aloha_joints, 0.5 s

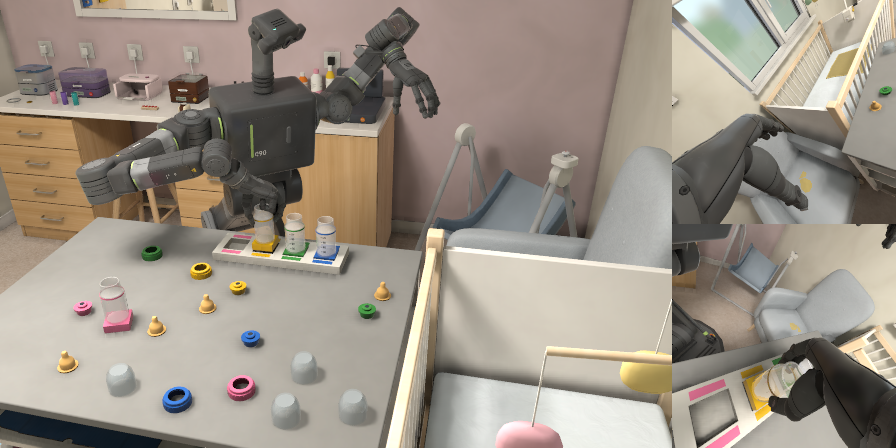R joints 87 60 -69 126 107 -68 -25, 365 -134 116, 0 1 -100, 3 100 1, 43, tips 15 17 124, 24 76 125, 6 75 125, -10 42 56, -22 41 51. L joints 19 129 27 126 102 -67 63, 401 288 346, 17 4 -98, -96 -20 -17, 96, tips 15 12 123, 21 -106 124, 4 -106 125, -13 -107 122, -28 -104 102. Torso joints 185. Base. Camera 1711 -570 848, -79 38 -47, 44 90 -2
[0.338, 2.253, 0.469, 2.192, 1.787, -1.174, 1.093, 1.00, 0.015, 0.012, 0.123, 0.021, -0.106, 0.124, 0.004, -0.106, 0.125, -0.013, -0.107, 0.122, -0.028, -0.104, 0.102, 1.522, 1.056, -1.203, 2.198, 1.863, -1.184, -0.436, 0.45, 0.015, 0.017, 0.124, 0.024, 0.076, 0.125, 0.006, 0.075, 0.125, -0.010, 0.042, 0.056, -0.022, 0.041, 0.051, 0.185, 0.000, 0.000, 0.000]

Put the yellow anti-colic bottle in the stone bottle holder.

[0.338, 2.253, 0.468, 2.192, 1.787, -1.174, 1.093, 1.00, 0.015, 0.012, 0.123, 0.021, -0.106, 0.124, 0.004, -0.106, 0.125, -0.013, -0.107, 0.122, -0.028, -0.104, 0.102, 1.503, 1.057, -1.212, 2.198, 1.844, -1.170, -0.445, 0.30, 0.017, 0.045, 0.117, 0.022, 0.061, 0.123, 0.006, 0.062, 0.121, -0.010, 0.042, 0.057, -0.021, 0.040, 0.052, 0.185, 0.000, 0.000, 0.000]
